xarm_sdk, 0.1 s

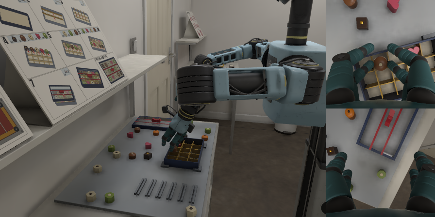R 462 -315 944, 38 18 -91, 42 -91 0, 112, tips 19 -66 131, 19 66 131, -19 66 131, -19 -66 131. L 449 35 892, 40 -11 -91, -26 -96 0, 21, tips 19 19 131, 19 -19 131, -19 -20 131, -19 20 131. Base. Camera 250 999 1364, 22 -92 -32, -97 -23 1
right.set_servo_cartesian([461.8, -314.6, 944.2, -179.9, -25.0, 24.9])
right.set_gripper_position(850)
right.move_thumb(18.6, -65.9, 131.1)
right.move_index(18.6, 65.9, 131.1)
right.move_middle(-18.6, 65.8, 131.2)
right.move_ring(-18.6, -65.8, 131.2)
left.set_servo_cartesian([449.4, 35.2, 891.8, 180.0, -24.7, -15.3])
left.set_gripper_position(163)
left.move_thumb(18.7, 18.9, 131.0)
left.move_index(18.6, -18.7, 131.2)
left.move_middle(-18.6, -20.5, 131.4)
left.move_ring(-18.6, 20.5, 131.4)
base.move(0.0, 0.0, 0.0)

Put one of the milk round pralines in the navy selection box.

right.set_servo_cartesian([461.8, -314.7, 944.1, -179.9, -25.0, 24.8])
right.move_thumb(18.6, -65.8, 131.2)
right.move_index(18.6, 65.7, 131.2)
right.move_middle(-18.6, 65.7, 131.2)
right.move_ring(-18.6, -65.7, 131.2)
left.set_servo_cartesian([450.3, 34.2, 885.2, 180.0, -24.7, -15.3])
left.set_gripper_position(165)
left.move_thumb(18.7, 18.8, 131.2)
left.move_index(18.6, -19.0, 131.3)
left.move_middle(-18.6, -13.5, 129.5)
left.move_ring(-18.6, 13.6, 129.5)
